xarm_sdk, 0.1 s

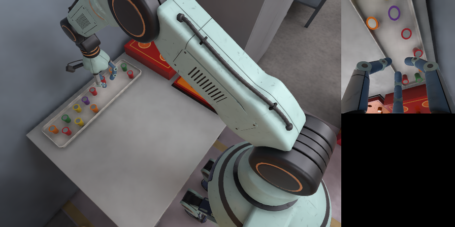R 604 -3 866, 0 0 -100, 59 -81 0, 34, tips 0 -25 146, 22 13 146, -22 12 146. Base. Camera 84 231 1514, 30 -37 -88, -79 -61 -1
arm.set_servo_cartesian([604.0, -3.1, 865.7, 179.9, 0.3, 36.0])
arm.set_gripper_position(203)
arm.move_thumb(0.0, -24.6, 146.2)
arm.move_index(21.8, 12.5, 146.2)
arm.move_middle(-21.9, 12.4, 146.4)
base.move(0.0, 0.0, 0.0)

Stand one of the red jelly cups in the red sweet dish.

arm.set_servo_cartesian([636.8, 33.5, 855.1, 179.9, -0.3, 38.4])
arm.set_gripper_position(204)
arm.move_thumb(0.0, -25.4, 146.5)
arm.move_index(21.8, 12.4, 146.6)
arm.move_middle(-21.5, 13.1, 146.7)
base.move(0.0, -0.1, 0.0)
